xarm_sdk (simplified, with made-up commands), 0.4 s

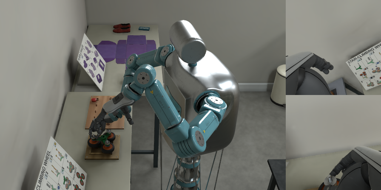R 468 -221 76, 49 56 -67, 75 -66 -1, 7, tips 13 33 123, 16 67 126, 7 45 63. L 464 328 593, 0 0 -100, -100 0 0, 96, tips 15 12 123, 21 -106 124, 4 -106 125. Base. Camera 668 1327 1437, -24 -78 -58, -96 29 0
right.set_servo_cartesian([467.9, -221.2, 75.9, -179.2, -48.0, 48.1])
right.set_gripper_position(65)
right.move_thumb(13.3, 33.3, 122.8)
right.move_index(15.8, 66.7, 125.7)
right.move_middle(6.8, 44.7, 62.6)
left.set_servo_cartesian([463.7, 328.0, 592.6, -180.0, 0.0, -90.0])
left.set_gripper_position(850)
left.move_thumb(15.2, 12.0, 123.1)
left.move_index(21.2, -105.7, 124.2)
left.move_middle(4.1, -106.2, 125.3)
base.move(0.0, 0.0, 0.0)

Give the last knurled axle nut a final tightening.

right.set_servo_cartesian([469.5, -223.6, 75.9, -179.7, -47.6, 39.4])
right.set_gripper_position(0)
right.move_thumb(23.4, 74.9, 98.9)
right.move_index(25.9, 17.7, 94.8)
right.move_middle(6.7, 44.7, 62.5)
left.set_servo_cartesian([464.1, 327.7, 592.5, -180.0, 0.0, -90.0])
base.move(-0.3, 0.1, 0.0)
